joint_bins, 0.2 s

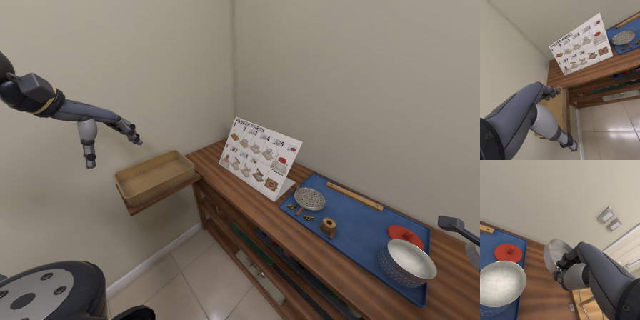R joints 90 76 -95 131 31 -95 99, 490 -402 1045, 24 -22 -95, 67 -67 33, 0, tips 18 42 123, 21 55 126, 4 50 123, -12 48 121, -27 50 109. L joints 67 121 -34 120 113 -77 10, 311 461 1234, 0 0 -100, -100 0 0, 96, tips 15 12 123, 21 -106 124, 4 -106 125, -13 -107 122, -28 -104 102. Torso joints 719. Base. Head 25 35. Camera 130 36 1447, 74 34 -58, 42 -91 0

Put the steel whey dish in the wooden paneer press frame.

130 154 134 134 131 128 121 0 128 128 128 128 128 128 128 128 128 128 128 128 128 128 128 128 128 128 128 128 128 128 255 128 128 128 128 128 128 128 128 128 128 128 128 128 128 128 128 128 128 128 128 128
